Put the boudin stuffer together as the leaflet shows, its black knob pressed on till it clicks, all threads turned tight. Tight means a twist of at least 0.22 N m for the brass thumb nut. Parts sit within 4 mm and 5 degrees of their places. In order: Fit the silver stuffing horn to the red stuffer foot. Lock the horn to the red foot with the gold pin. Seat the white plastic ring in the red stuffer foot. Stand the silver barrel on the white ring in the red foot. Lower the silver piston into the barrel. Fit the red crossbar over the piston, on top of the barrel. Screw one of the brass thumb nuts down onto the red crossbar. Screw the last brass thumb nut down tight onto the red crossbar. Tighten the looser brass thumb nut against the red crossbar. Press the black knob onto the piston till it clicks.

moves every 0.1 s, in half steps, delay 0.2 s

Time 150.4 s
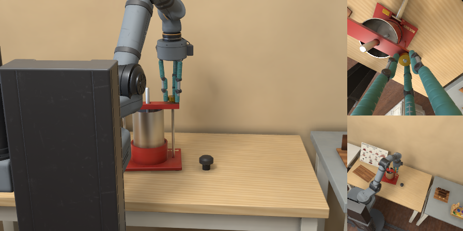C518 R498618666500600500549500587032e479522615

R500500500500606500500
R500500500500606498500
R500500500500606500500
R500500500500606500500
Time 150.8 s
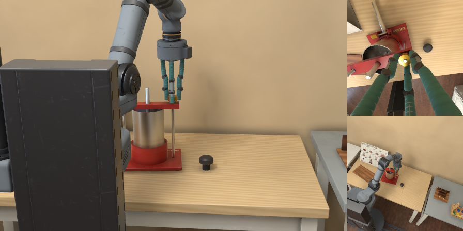C518 R498618666500600500596500527032e477522616

R500500500500600500500e496500503
R500500500500564500500
hold
hold
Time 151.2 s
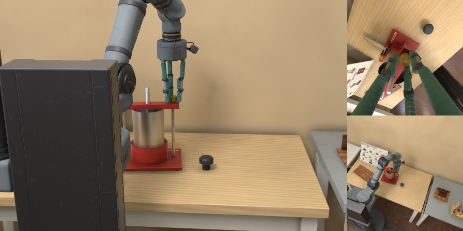C518 R498618666500600500592500462032e476521616

hold
R500500500500482500510
R500500500500460500509
R500500500500432500500
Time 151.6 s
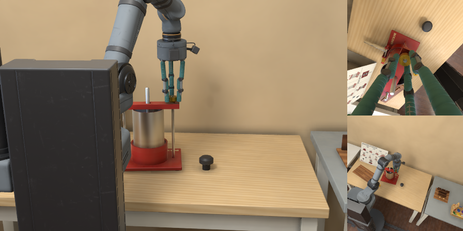C518 R498618666500600500594500465033e476521616

R500500500500408500500
R500500500500396500500
R500500500500392500500
R500500500500392500500
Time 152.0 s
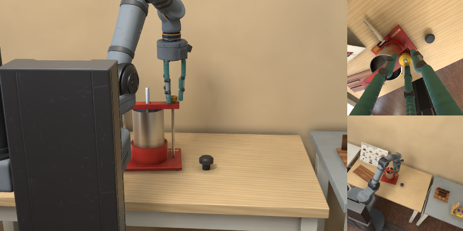C518 R498618666500600500597500526041e477522616

R500500500500394500500
R502500500500394500500
R500500500500392500500
R500500500500392500500
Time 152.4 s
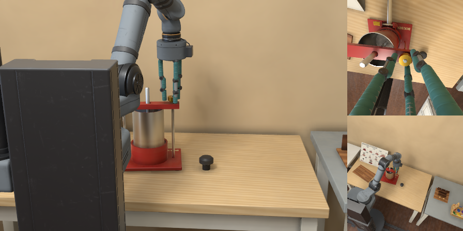C518 R499618666500600500549500587041e479522615

R500500500500394500500
R500500500500394500500
R500500500500394500500
R500500500500394500500
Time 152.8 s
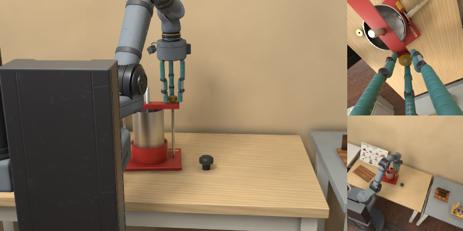C518 R498618666501600500472500596041e481522614

R500500500498392502500
R500500500498392500500
R500500500500394500500
R500500500500394500500
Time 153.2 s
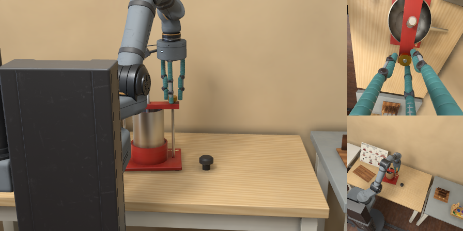C518 R499618666500600500412501547041e482523614

R500500500500394500500e513508495
R500500502500392500500
R502500500498392500500
R500500500498394500500
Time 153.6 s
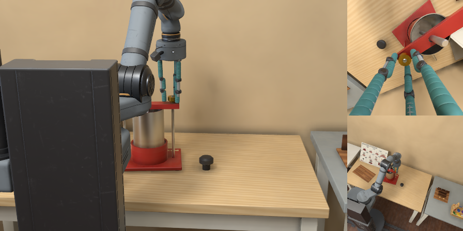C518 R499618666501600500405501469041e484524612

R498500500500394500500
R500500500500394500500
R502500498500392500500
R500500500500392500500
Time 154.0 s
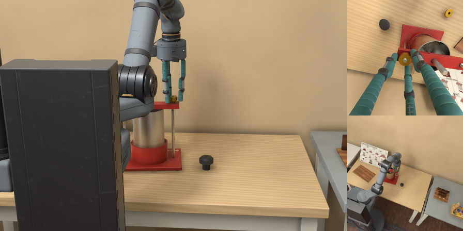C518 R498618666501600500455500411041e485524612

R500500500498394500500
R500500500498394500500
R500502500500400500500
R500500500500436500500
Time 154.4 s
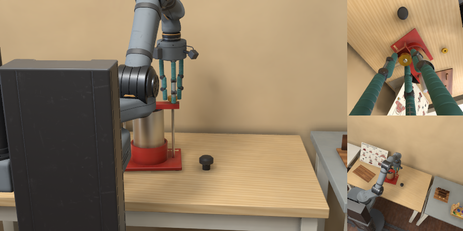C518 R498618666500600500532500405041e486525612

hold
hold
hold
R500500500500518500484
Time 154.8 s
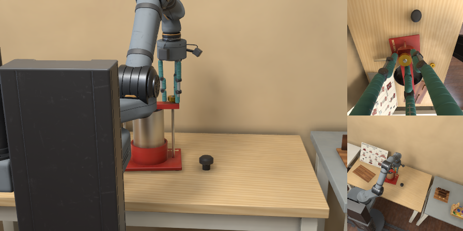C518 R498618666500600500557500418041e486525612

R500500500500540500500
R500500500500570500500
R500500500500594500500
R500500500500604500500
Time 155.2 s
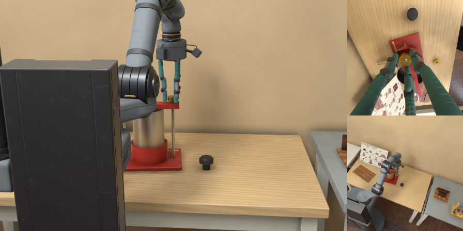C518 R498618666500600500532500405033e485525612

R500500500500606500500
R500500500500606500500
R500500500500608500500
R500500500502608500500e502500498
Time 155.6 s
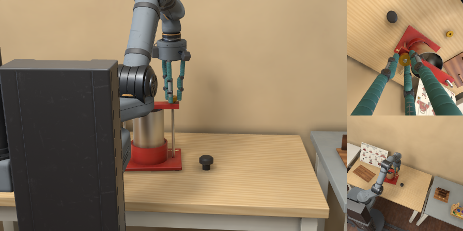C518 R498618666500600500456500410032e484524612

R500500500502606500500
R500500500500606500500
R500500500500608500500
R500500500500608500500
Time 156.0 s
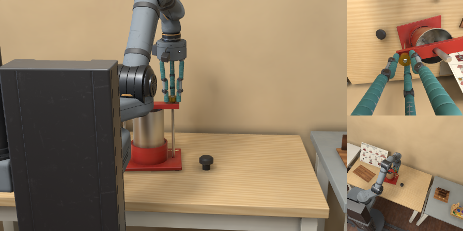C518 R498618666500600500405500469032e484524613

R500500500500606500500
R500500500500606500500
R500500500502608500500
R500500500502608500500
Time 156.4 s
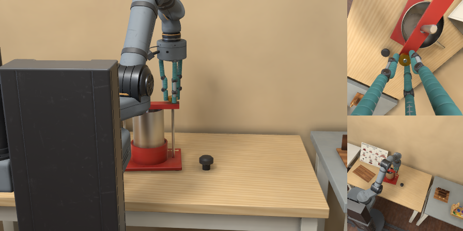C518 R498618666500600500416500555032e483523613

R500500500500608500500
R500500500500606500500
R500500500500606500500
R500500500500608500500
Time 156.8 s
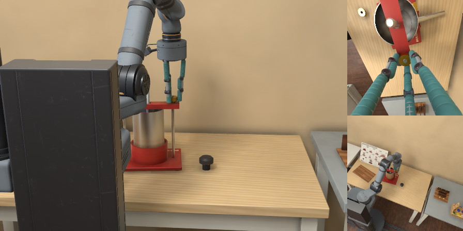C518 R498618666500600500471500596032e481522614

R500500500500608500500
R500500500500606500500
R500500500500606500500
R500500500500606500500e496500501
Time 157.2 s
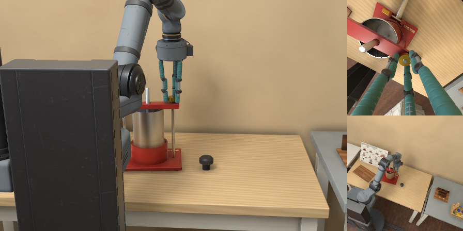C518 R498618666500600500548500588032e479522615

R500500500500608500500
R500500500500608500500
R500500500500606500500
R500500500500606500500
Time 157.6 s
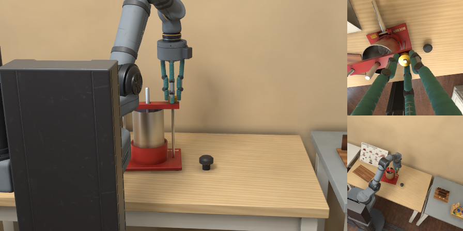C518 R498618666500600500598500518032e478522616

R500500500500600500500
R500500500500564500500
hold
hold
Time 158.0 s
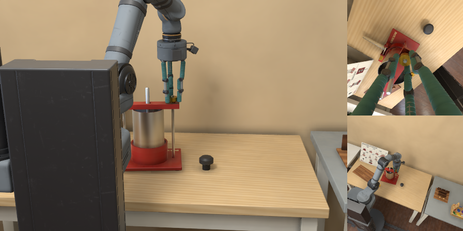C518 R498619666500600500593500462032e476522616

hold
R500500500500482500510
R500500500500460500509
R500500500500430500500
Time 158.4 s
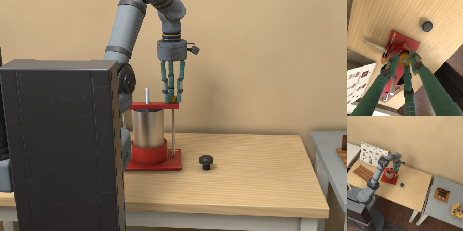C518 R498619666500600500595500469036e476522616

R500500500500408498500
R500500500500396500500
R500500500500394500500
R502500500500394500500
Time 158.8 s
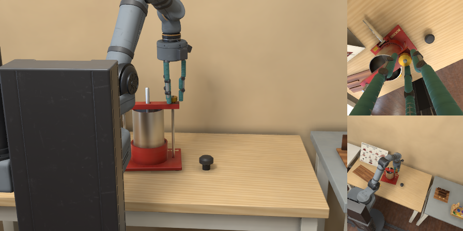C518 R498618666500600500593500536041e477522616

R500500500500392500500
R500500500500392500500e517502495
R500500500500394500500
R502500500500394500500
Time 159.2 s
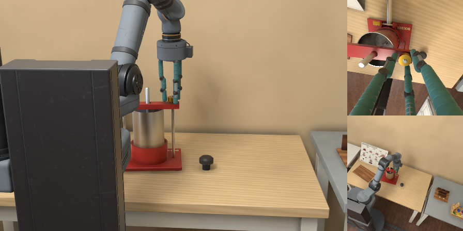C518 R498619666501600500548500588041e479522615

R498500500500394502500
R498500500498394500500
R500500500500394500500
R502500500500394500500
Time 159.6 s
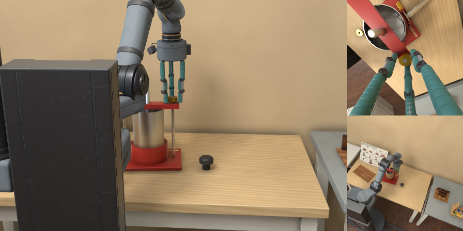C518 R498619666501600500471500596041e481522614

R500500500500392502500
R500500500498392500500
R500500500500394500500
R498500500500394500500
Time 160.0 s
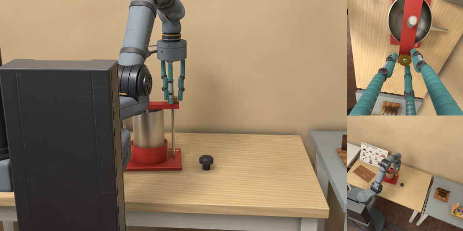C518 R499619666500600500411500546041e483523613

R500500500500394500500
R500500500498394500500
R500500500498394500500
R500500502500392500500
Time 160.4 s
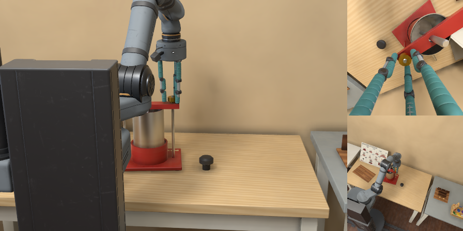C518 R498619666500600500408500461041e484523613

R500500500500392500500
R500500498500394500500
R500500500500394500500
R502500500500394500500
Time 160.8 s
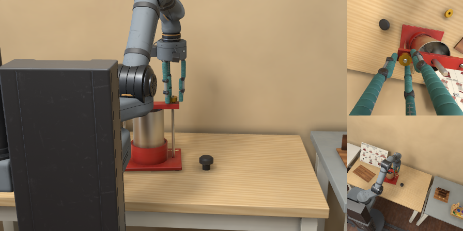C518 R498619666500600500455500411041e485524612

R500500500498394500500
R500500500498394500500
R500500502500400500500
R500500500500436500500
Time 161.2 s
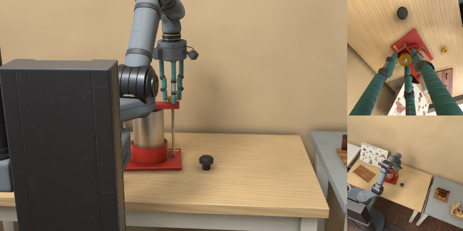C518 R499619666500600500540500408041e485525612

hold
hold
hold
R500500500500518500484
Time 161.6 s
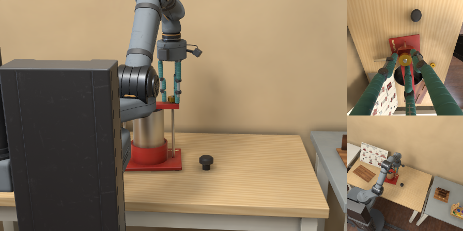C518 R498618666500600500557500418041e486525612

R500500500500540500500
R500500500500568500500
R500500500500592500500e502502498
R500500500500604500500
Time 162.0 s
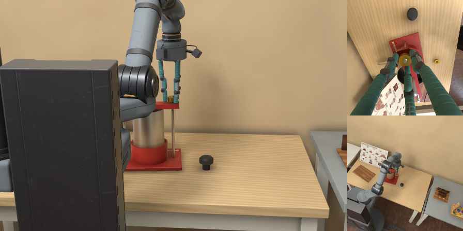C518 R498618666500600500531500405033e485525612

R500500500500608500500
R500500500500608500491
R500500500500606500500
R500500500500606500500
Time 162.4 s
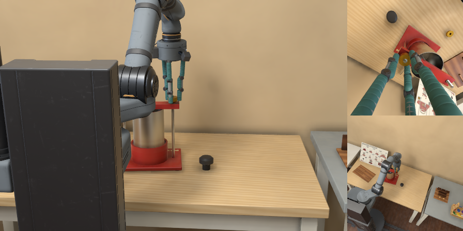C518 R498619666500600500455500411032e485525612

R500500500500608500500
R500500500500608500500
R500500500500606500500
R500500500500606500500
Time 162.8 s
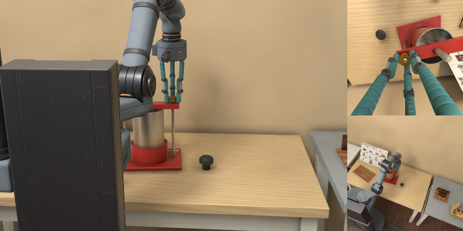C518 R498619666500600500402500479032e484524613

R500500500500608500500
R500500500500608500500
R500500500500606498500
R500500500500606498500e498498500
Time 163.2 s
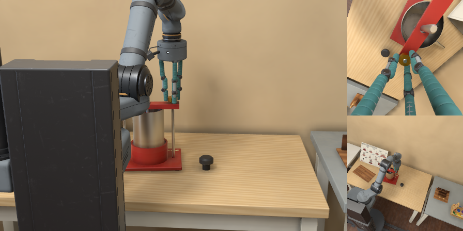C518 R499619666500600500417500555032e483523614

R500500500500608500500
R500500500502608500500
R500500500502606500500
R500500500500606500500
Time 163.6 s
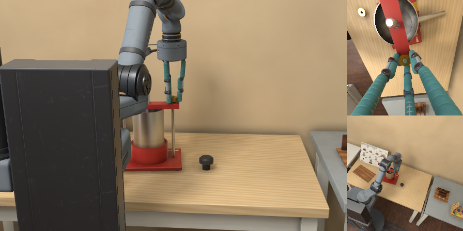C518 R498619666500600500471500596032e482522614

R500500500500606500500
R500500500500608500500
R500500500500608500500
R500500500500606500500
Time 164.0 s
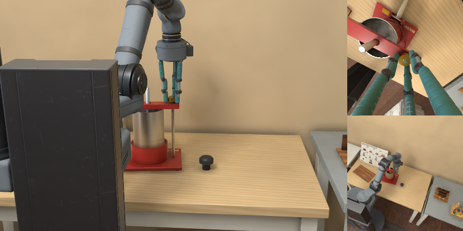C518 R498619666500600500548500588032e480522615

R500500500500606500500
R500500500500608500500
R500500500500608500500
R500500500500606500500
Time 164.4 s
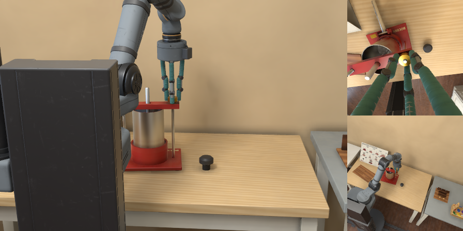C518 R498619666500600500596500527032e478522616

R500500500500598500500
R500500500500562500500
R500500500500524500500
hold
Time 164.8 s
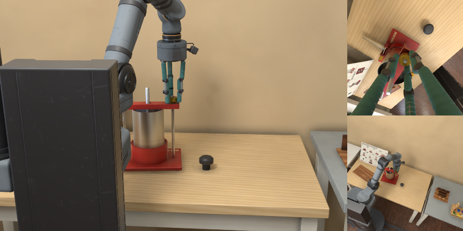C518 R498619666500600500592500461032e476522617

hold
R500500500500500500516
hold
hold
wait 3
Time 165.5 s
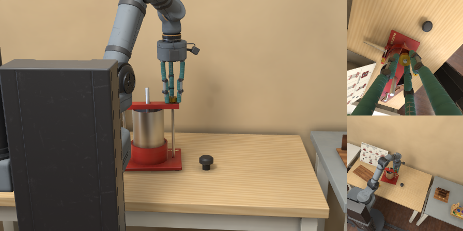C518 R498619666500600500592500461033e476522617

hold
hold
hold
hold
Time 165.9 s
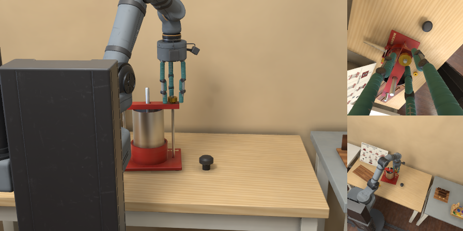C518 R498619666500600500592500461048e476522617

R500494500
R500486500
R500476500500498500500
R502466498500494498500
R509460492502484498500
R515460483506472497500e505482462
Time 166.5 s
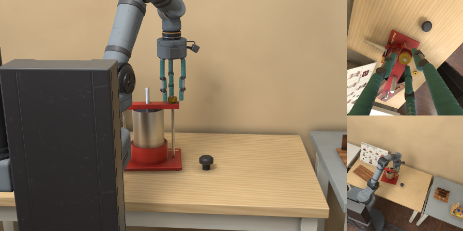C518 R499615666500600500592500462048e475520615

R529468470511458492500e505474442
R539480458514448487500
R542492451515444481500
R544502451516446477500
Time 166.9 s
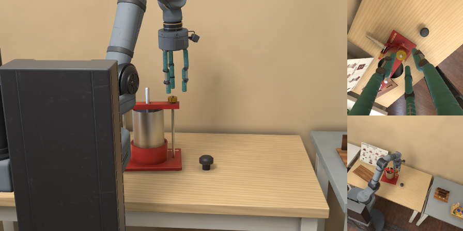C518 R504607660505600508599495491048e475515604

R544508451515446473500
R546512451513446469500
R546514453506450466500
R541514456502454469500
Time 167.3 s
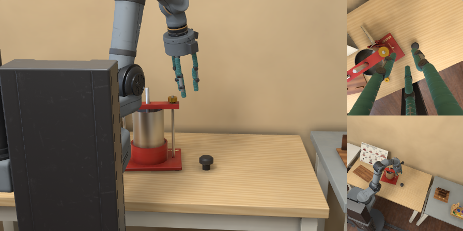C518 R513608651517596522594478525048e473510587

R531512468500464476500
R522508478497476484500
R510504488
R503502495498498498500
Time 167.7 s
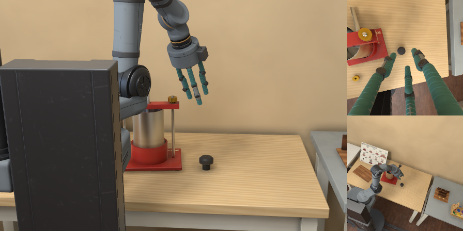C518 R521611642528591532576459551048e473510579

hold
R500500502
hold
B500505500
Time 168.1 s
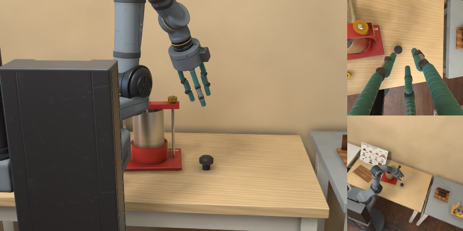C518 R521611642528591531574459553048e473510579

B500515500
B500526500
B500536500
B500545500
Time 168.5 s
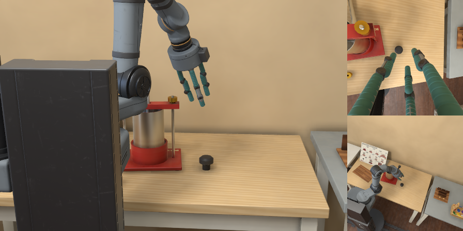C518 R518612642528591531574459553048e468510580

B500553500
B500559500
B500564501
B500567501
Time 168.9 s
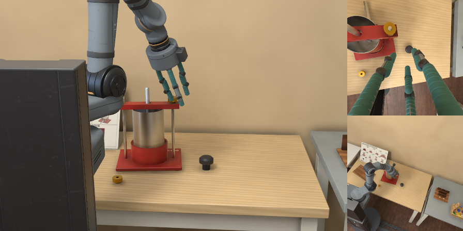C518 R494611645528591531574459553048e446510582

B500568500
B500567500
B501565500
B501561500
